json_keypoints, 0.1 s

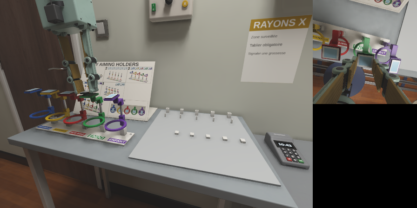R 493 -45 203, -2 -11 -99, 11 -99 10, 39. Camera 135 -400 284, 90 30 -31, 31 -95 -1
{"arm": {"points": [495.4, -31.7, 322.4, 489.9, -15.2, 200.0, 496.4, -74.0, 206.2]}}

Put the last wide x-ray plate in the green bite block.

{"arm": {"points": [495.6, -31.2, 318.0, 490.5, -20.4, 196.0, 495.5, -69.7, 201.7]}}
